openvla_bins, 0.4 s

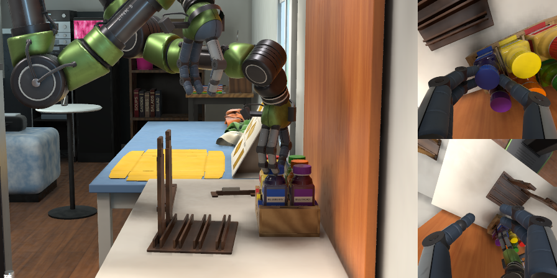R -11 -97 1237, 1 99 16, -56 -13 82, 41, tips 0 -30 145, 12 28 147, -12 29 146. L 145 60 1452, -2 100 9, 52 -7 85, 28, tips 0 24 144, 12 -21 146, -12 -21 146. Base. Camera 425, 0 -99 -15

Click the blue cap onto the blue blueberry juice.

129 128 128 128 128 128 83 128 128 128 128 128 128 128 128 128 131 117 125 128 128 127 27 128 128 128 128 128 128 128 128 128 128 128 128
